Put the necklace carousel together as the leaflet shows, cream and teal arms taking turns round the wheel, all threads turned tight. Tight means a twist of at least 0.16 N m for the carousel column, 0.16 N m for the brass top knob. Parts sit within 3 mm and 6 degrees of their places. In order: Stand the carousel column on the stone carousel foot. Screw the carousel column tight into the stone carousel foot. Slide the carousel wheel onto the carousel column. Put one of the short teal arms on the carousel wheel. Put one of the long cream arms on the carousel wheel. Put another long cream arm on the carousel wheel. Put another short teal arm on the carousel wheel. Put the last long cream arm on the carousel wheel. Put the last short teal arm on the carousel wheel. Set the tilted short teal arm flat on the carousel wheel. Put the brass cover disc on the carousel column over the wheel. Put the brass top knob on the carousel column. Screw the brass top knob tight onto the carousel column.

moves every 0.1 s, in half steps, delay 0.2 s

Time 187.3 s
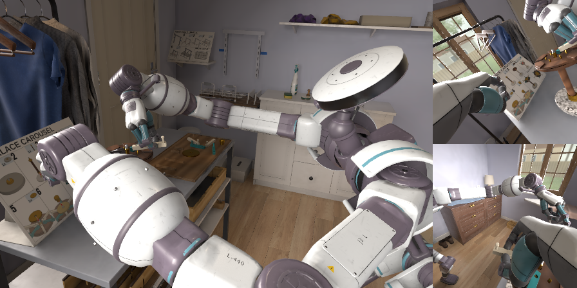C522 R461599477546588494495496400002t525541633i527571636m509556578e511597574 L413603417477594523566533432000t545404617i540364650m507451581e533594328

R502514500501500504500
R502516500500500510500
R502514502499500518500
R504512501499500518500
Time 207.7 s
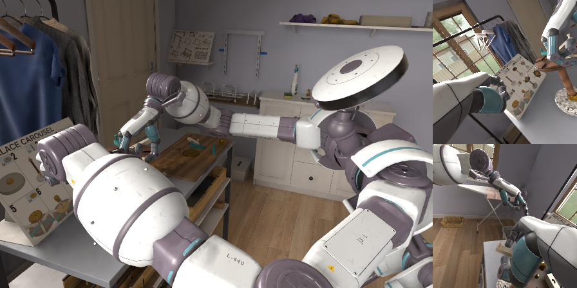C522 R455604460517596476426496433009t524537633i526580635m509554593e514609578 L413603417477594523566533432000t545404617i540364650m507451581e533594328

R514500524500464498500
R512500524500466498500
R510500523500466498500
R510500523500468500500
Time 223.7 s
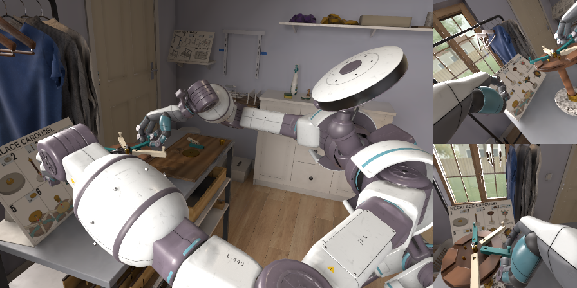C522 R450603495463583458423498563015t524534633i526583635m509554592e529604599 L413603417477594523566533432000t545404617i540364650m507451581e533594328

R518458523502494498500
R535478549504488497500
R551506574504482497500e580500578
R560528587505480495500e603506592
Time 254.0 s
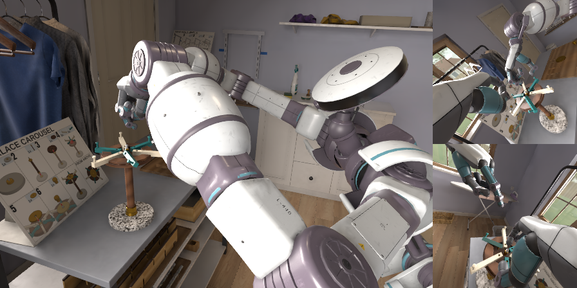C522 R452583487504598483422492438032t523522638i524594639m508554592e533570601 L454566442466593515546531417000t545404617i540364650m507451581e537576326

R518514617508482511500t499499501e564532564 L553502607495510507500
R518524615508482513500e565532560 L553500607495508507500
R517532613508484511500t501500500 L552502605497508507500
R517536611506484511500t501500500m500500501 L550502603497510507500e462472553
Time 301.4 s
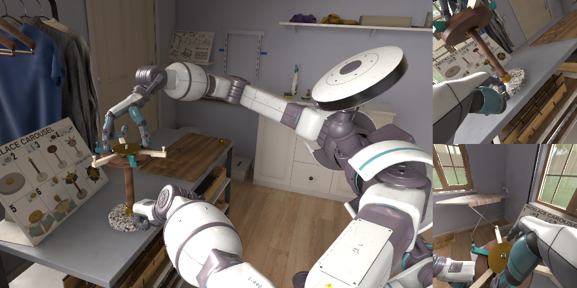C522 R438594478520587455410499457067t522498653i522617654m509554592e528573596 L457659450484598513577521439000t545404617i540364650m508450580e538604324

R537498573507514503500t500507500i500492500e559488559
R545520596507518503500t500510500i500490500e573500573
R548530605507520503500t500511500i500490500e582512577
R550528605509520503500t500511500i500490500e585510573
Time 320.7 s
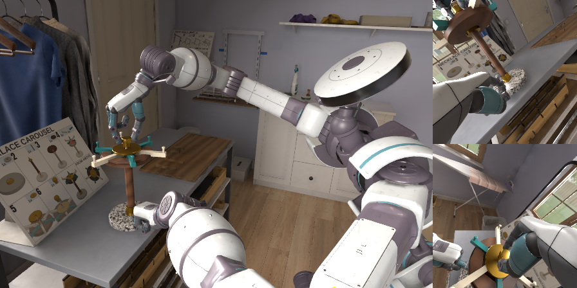C522 R439590477500600500415499447011t522536653i523581654m509554586e522563585 L457661451480597517576526440000t545404617i540364650m508450580e539606323

Rm500500496
Li499515504
Rm500501497
hold
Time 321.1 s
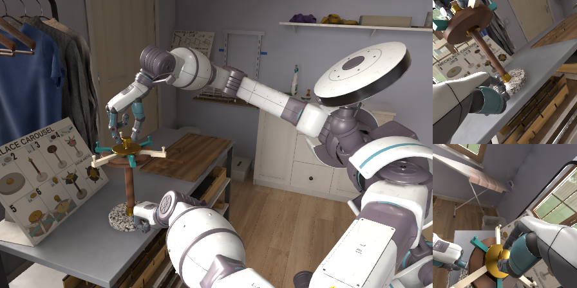C522 R439590477500600500415499447011t522536653i523581654m509554582e522563585 L457661451480597516576525440000t545404617i540364650m508450580e539606323

hold
Rm500501499
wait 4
Rt501507498i501493498m500500501
Rt500496500i500504500m500500503 Li499514504
Rt498495500i502505500m500500504
Rt492498500i508503500
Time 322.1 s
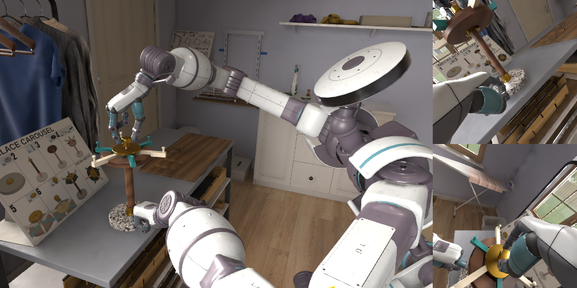C522 R439590477500600500415499447014t522535653i523582654m509556580e522563585 L457661451481597516576525440000t545404617i540364649m508450580e539606323

Rt485503500i514497500m500500503
Rt483509500i516492500
Rt487510500i511490500m500500502
Rt497511500i503490499 Li500514505
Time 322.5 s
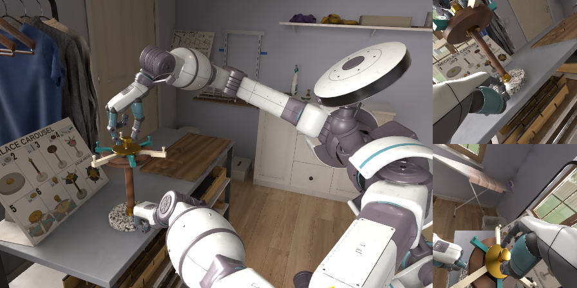C522 R439590477500600500415499447013t507535653i538582655m509556584e522563585 L457661451481597516576525440000t545404617i540364649m508450580e539606323

Rt506512499i496489498m500500501
Rt511513499i493488497m500500501
Rt512508500i494493498m500500501
Rt512508500m500500501
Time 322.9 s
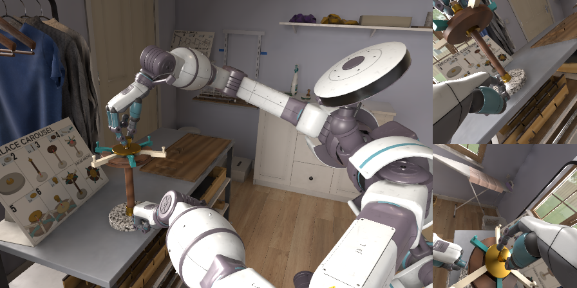C522 R439590477500600500415499447000t503544653i540571654m509556586e522563585 L457661451480597516576525440000t545404617i540364650m508450580e539606323

Rt513508499i495494497 L502524498
Rt513508498i494494497m500500501
Rt514509497i493494497 Li499514504
Rt515510497i492493497
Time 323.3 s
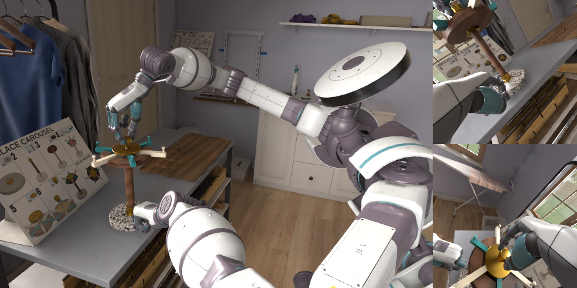C522 R439590477500600500415499447005t507540654i536575654m509556587e522563585 L457661450480597516576526440000t545404617i540364650m508450580e539606323

Rt515511497i493492497
Rt514513496i494490496
Ri496489497
Rt505513496i498490497
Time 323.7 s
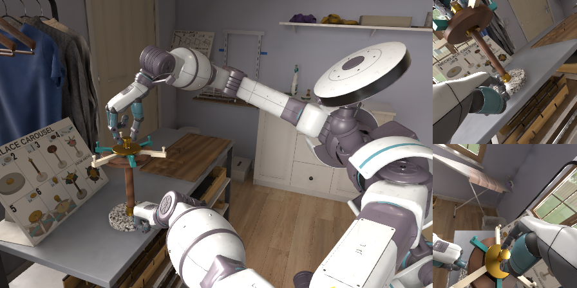C522 R439590477499600500415499447012t517535654i527580655m509556587e522563585 L457661451480597517576526440000t545404617i540364650m508450580e539606323

Rt502506498i500496499
Rt501498499i500504500
Rt501496500i500505500
hold
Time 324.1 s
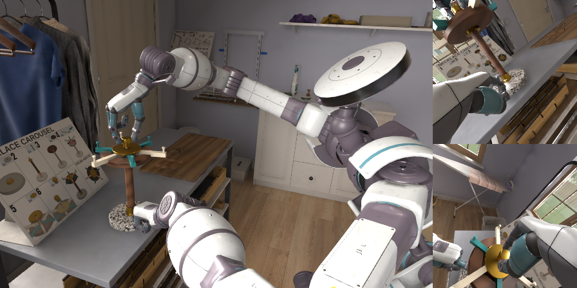C522 R439590477499600499415499447014t521534653i524582655m509556587e522563585 L457661450480597517576526440000t545404617i540364650m508450580e539606323

hold
Li499515504
hold
Rm500500501
Rt500499500i499500500m500499505
hold
Rt500503500i499499500m500499504
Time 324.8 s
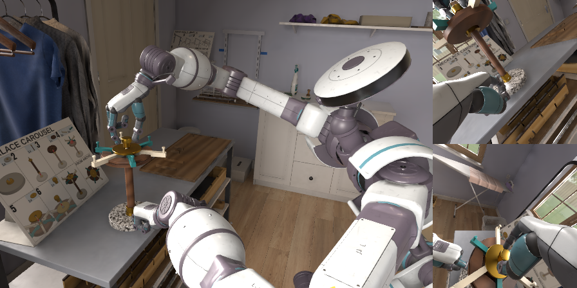C522 R439590477500600500415499447019t521531653i523586655m509556588e522563585 L457661451480597516576526440000t545404617i540364649m508450580e539606323

Rt500505500i500496500
Rt500505500
Rt500505500i500495500
Rt500499500i500495500
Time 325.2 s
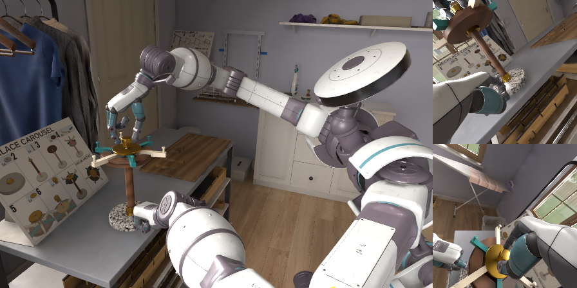C522 R439590477500600500415499447015t521534653i523584655m509554593e522563585 L457661451480597516576526440000t545404617i540364649m508450580e539606323

Rt500504499i500497499m500500499 Li500516505
Rt501509498i501493498m500500496
Rt501513497i501490497
Rm500500496
Rt501513497i502489498m500500496 Li499516505
Rt501512497m500500496
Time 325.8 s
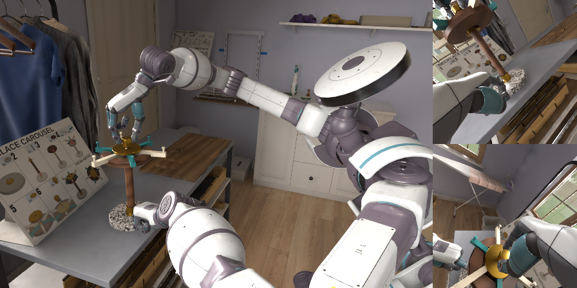C522 R439590477500600500415499447012t521536653i523581655m509554589e522563585 L457661450480597516576526440000t545404617i541364649m508450580e539606323

Rm500500496
Ri501489497m500500496
hold
Rm500500496
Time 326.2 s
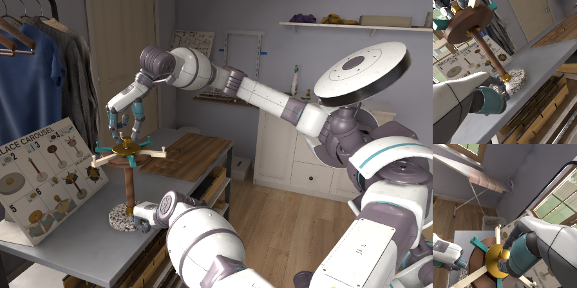C522 R439590477499600500415499447012t521536653i523581655m509555584e522563585 L457661450480597516576526440000t545404617i540364649m508450580e539606323

hold
hold
Rm500501499
Li498516505
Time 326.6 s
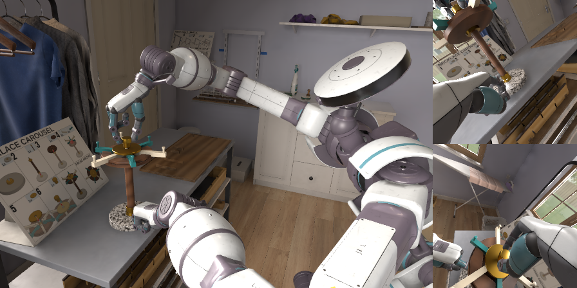C522 R439590477499600500415499447012t521536653i523581655m509555579e522563585 L457661450480597516576526440000t545404617i540364649m508450580e539606323

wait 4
Rt501506499i501494499m500500502
Rt500496500i500504500m500500503
Rt498496500i502505500m500500503
Rt491498500i508502500m500500503 Li499516505
Rt485504500i515497500m500500503
Rt482509500i516492500
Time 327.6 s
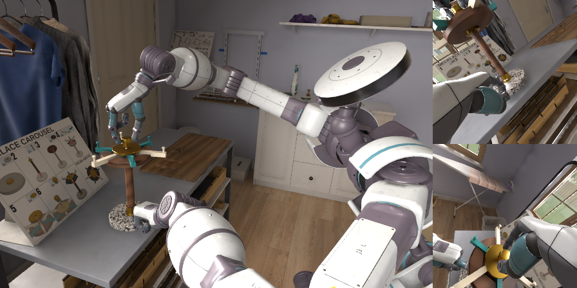C522 R439590477500600500415499447017t520532653i524585655m509555582e522563585 L457661451480597516576526440000t545404617i540364650m508450580e539606323

Rt488510500i511491500m500500502
Rt498510499i502490499 Li500517504
Rt507512499i495488497
Rt511513499i493487497m500500501
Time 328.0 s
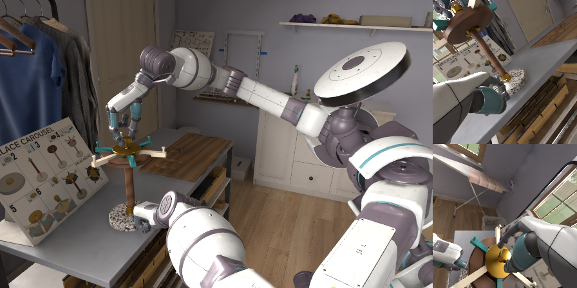C522 R439590477500600500415499447005t501541654i542577655m509555585e522563585 L457661451480597517576526440000t545404617i540364650m508450580e539606323

Rt512508500i495492498 L502522498
Rt512507500i495493498m500500501
Rt513507499i494493497m500500501
Rt513508498i493494496 Li499516505
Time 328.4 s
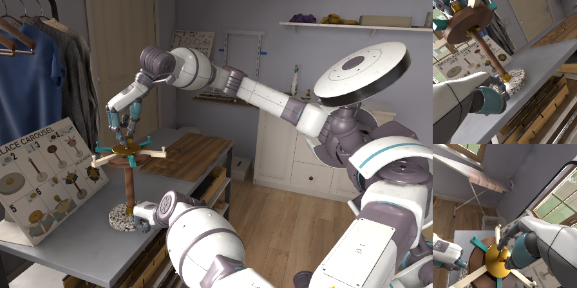C522 R439590477500600500415499447000t504543654i539572655m509555586e522563585 L457661451480597516576526440000t545404617i540364649m508450580e539606323

Rt515509497i493493496
Rt515510497i493492496
Rt514511497i493491497
Rt513513497i494490497
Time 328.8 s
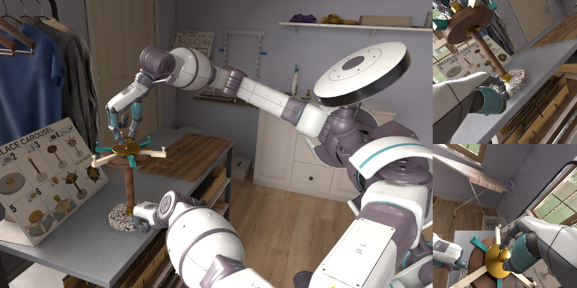C522 R439590477500600500415499447008t511538654i532577655m509555587e522563585 L457661451480597516576525440000t545404617i540364649m508450580e539606323

Rt511514496i496489497
Rt504500499i497502500m500500501
Rt502497499i499505500
Rt500496500 Li498515505
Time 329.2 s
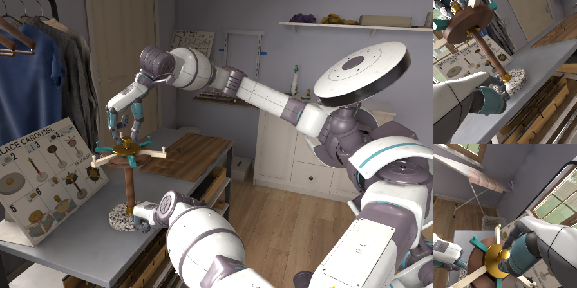C522 R438590477499600500415499447013t520535654i524580655m509555587e522563585 L457661451480597516576526440000t545404617i540364650m508450580e539606323

Rt495498500i506502500
Rt487502500i512498500
R496504501t483508500i517493500
Rt485510500i514491500 Li499516505
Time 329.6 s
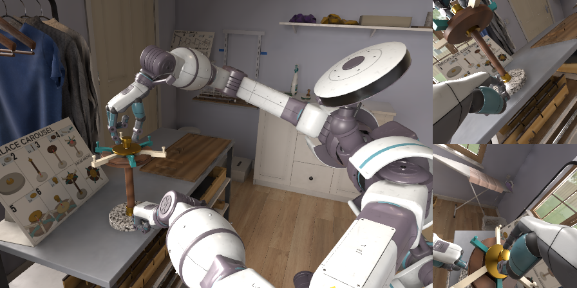C522 R439590477499600500415499447018t518531654i527585655m509555588e522563585 L457661450480597516576526440000t545404617i540364650m508450580e539606323

Rt494510500i506491499
Rt504512499i497489498
Rt510513499i493487497
Rt512509500i494491498
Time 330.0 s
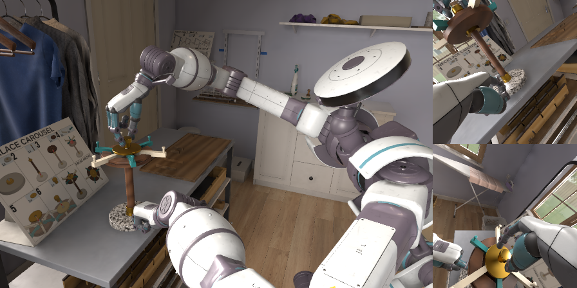C522 R439590477500600500415499447003t501541654i542575655m509555588e522563585 L457661451480597516576526440000t545404617i540364650m508450580e539606323

Rt512508500i495493498
Rt512508499i494494497 Li499515504
Rt513508499i494494497
Rt514509498i493494497
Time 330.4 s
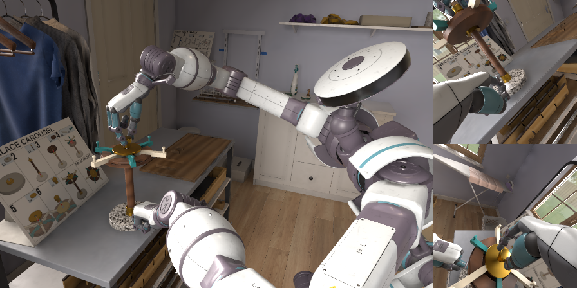C522 R439590477500600500415499447002t505542654i538572655m509555588e522563585 L457661451480597516576526440000t545404617i540364650m508450580e539606323

Rt515510497i493493496
Rt515511496i493492496
Rt514512496i494490496
Ri495489497
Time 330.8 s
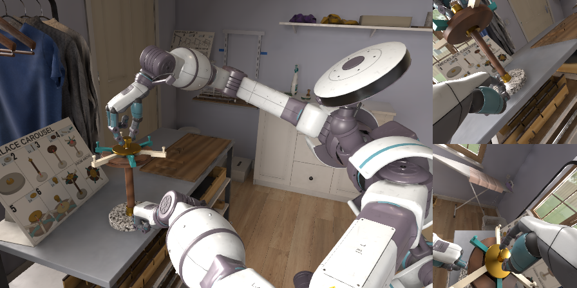C522 R439590477500600500415499447010t512537654i531578655m509555588e522563585 L457661451480597516576526440000t545404617i540364650m508450580e539606323

Rt505501499i496501500 Li500515504
Rt502498499i498504500
Rt501497500i500505500
Rt497498500i503503500
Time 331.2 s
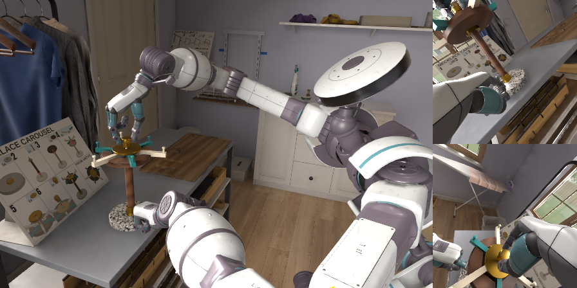C522 R439590477499600499415499447014t521534654i523582655m509555588e522563585 L457661451480597516576526440000t545404617i540364650m508450580e539606323

Rt490500500i509500500
Rt484505500i515495500 Li499515505
Rt483509500i515491500
Rt490510500i509491500
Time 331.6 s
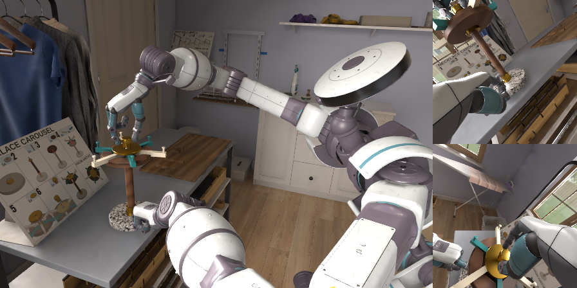C522 R439590477500600500415499447017t514532653i530585655m509555588e522563585 L457661450480597516576525440000t545404617i541364649m508450580e539606323

Rt500511499i501490499
Rt509513499i495488497
Rt511513499i493488497
Rt512508500i495493498
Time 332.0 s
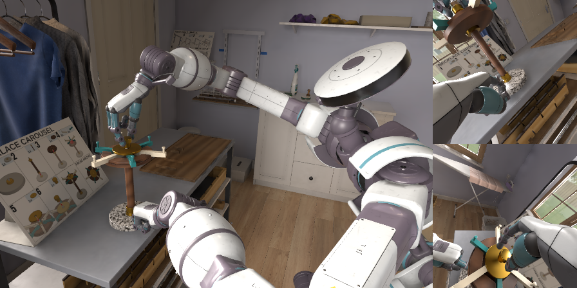C522 R439590477500600500415499447001t502543654i541573654m509555588e522563585 L457661450480597516576526440000t545404617i540364650m508450580e539606323

Ri495493498 Li499515504
Rt513507499i494493497
Rt513508498i493494497
Rt515509497i493493496
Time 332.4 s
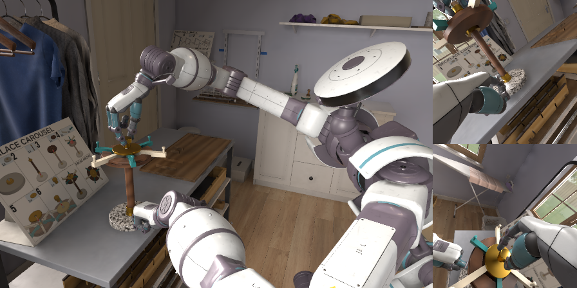C522 R439590477500600500415499447002t505541654i538573655m509555588e522563585 L457661450480597516576526440000t545404617i540364650m508450580e539606323

Rt515511496i493492496 Li498514504
Rt514512496i493491496
Rt512513497i494490497
Rt510514496
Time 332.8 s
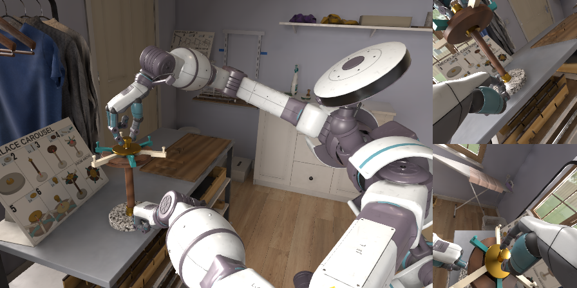C522 R439590477500600500415499447011t514536654i530579655m509555588e522564585 L457661451480597516576526440000t545404617i540364649m508450580e539606323

Rt503499499i498502500
Rt501496499i500505500 Li499514505
Rt499497500i501505500
Rt493499500i507502500 Li500514505
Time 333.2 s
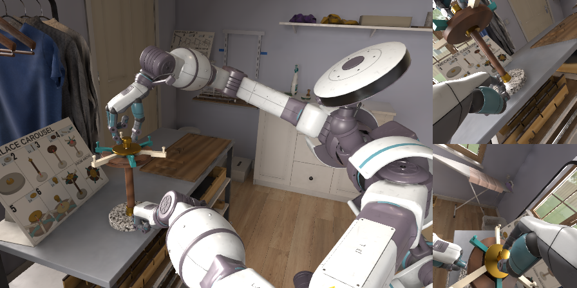C522 R439590477499600499415499447014t521534653i523582655m509555588e522563585 L457661451480597516576526440000t545404617i540364649m508450580e539606323

Rt486503500i513497500
Rt482508500i516492500
Rt487510500i512490500
Rt496511500i504491499 Li499514504
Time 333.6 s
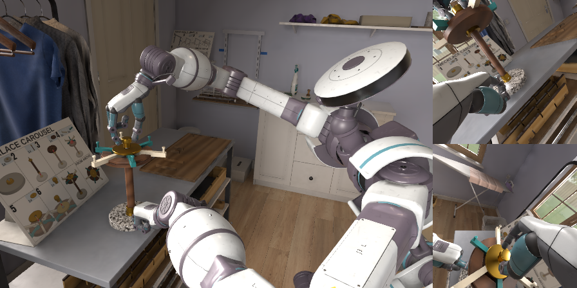C522 R439590477500600500415499447016t510533653i534583655m509555588e522563585 L457661450480597516576526440000t545404617i540363650m508450580e539606323

Rt506512500i497489498
Rt511513499i493488497
Rt512509500i494492498 Li499514504
hold
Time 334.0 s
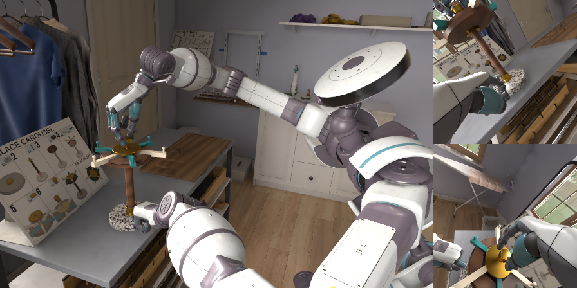C522 R439590477500600500415499447000t503543654i540571654m509555588e522563585 L457661451480597516576526440000t545404617i540364650m508450580e539606323

Rt512508499i495493497
Rt513508498i494494497
Rt515509497i493494496
Rt515510497i493493497
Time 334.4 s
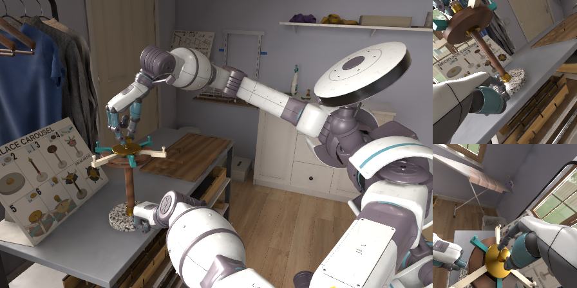C522 R439590477500600500415499447003t506541654i537573655m509555588e522563585 L457661451480597516576526440000t545404617i540364650m508450580e539606323

Rt515511497i493492497
Rt513513496i493490497
Rt511514496
Rt504501499i496502500
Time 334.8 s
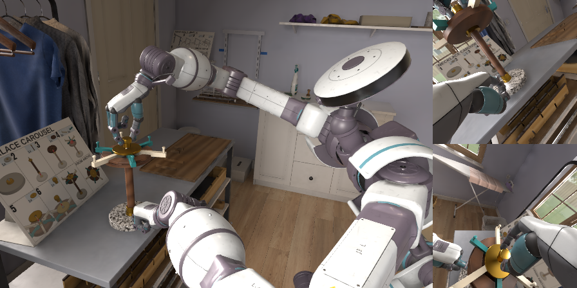C522 R439590477499600499415499447011t516535654i528579655m509555588e522563585 L457661451480597516576526440000t545404617i540364650m508450580e539606323

Rt502498499i499504500
Rt500497500i500505500
Rt496498500i504503500
Rt489501500i511499500
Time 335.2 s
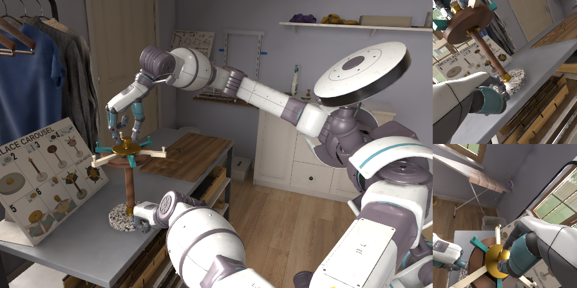C522 R439590477499600500415499447016t521533653i523583655m509555588e522563585 L457661450480597516576526440000t545404617i540364650m508450580e539606323

Rt483506500i516494500
Rt484510500i515491500
Rt492510499i508491499
Rt502512499i499490498
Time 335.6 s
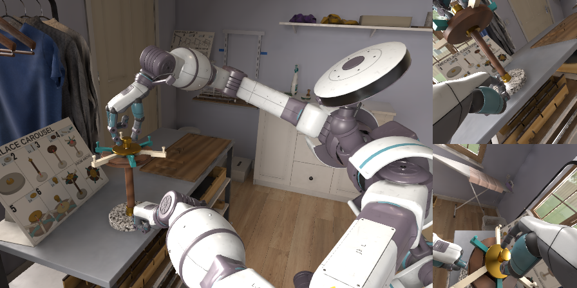C522 R439590477500600500415499447013t507535654i537581655m509555588e522563585 L457661450480597516576526440000t545404617i540364650m508450580e539606323

Rt509513499i493488497 Li500514504
Rt511513499i493488497
Rt512508500i495493498
Rt512507500i495493498
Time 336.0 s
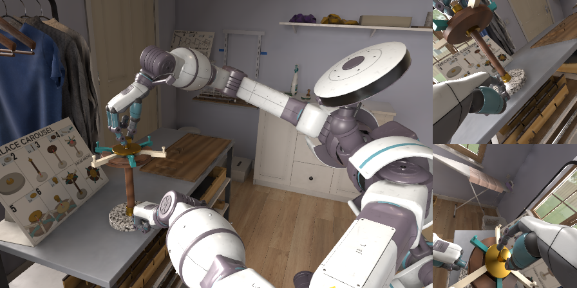C522 R439590477500600500415499447000t503544653i539572654m509555588e522563585 L457661451480597516576526440000t545404617i540364650m508450580e539606323

Rt513507499i494494497
Rt514508498i493494497 Li499514504
Rt515509497i493493496
Rt515510497i493492497
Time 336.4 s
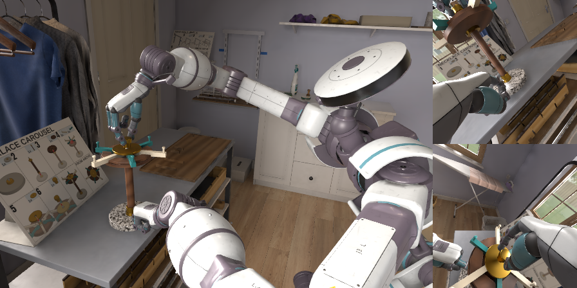C522 R439590477500600500415499447005t507540654i536575655m509555588e522563585 L457661450480597516576525440000t545404617i540364649m508450580e539606323

Rt514512497i494491497
Rt512513497i494490497
Rt510514496i497489497
Rt503499499i498503500
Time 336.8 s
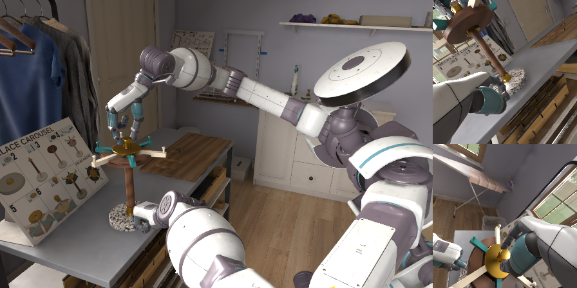C522 R438590477499600500415499447012t517535654i527580655m509555588e522563585 L457661451480597516576526440000t545404617i540364649m508450580e539606323

Rt501496499i500506500 Li499514505
Rt498497500i502505500
Rt492499500i508501500
Rt484504500i514496500
